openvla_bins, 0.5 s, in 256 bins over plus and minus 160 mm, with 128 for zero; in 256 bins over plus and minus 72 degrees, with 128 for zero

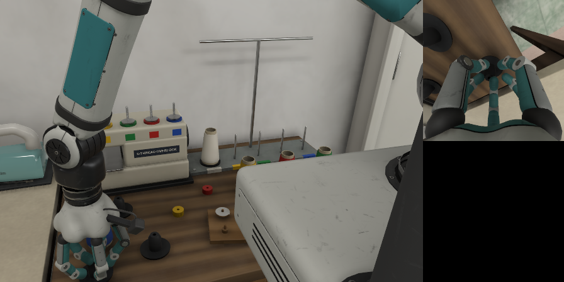R -217 224 629, -4 89 45, -96 9 -26, 24, tips 0 -26 147, 24 -8 146, 15 21 146, -4 7 136, -26 -9 147. Base. Camera 524, 2 -90 -44

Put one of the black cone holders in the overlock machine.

128 86 108 128 128 128 85 128 128 128 128 128 128 128 128 128 122 135 128 128 126 128 128 128 128
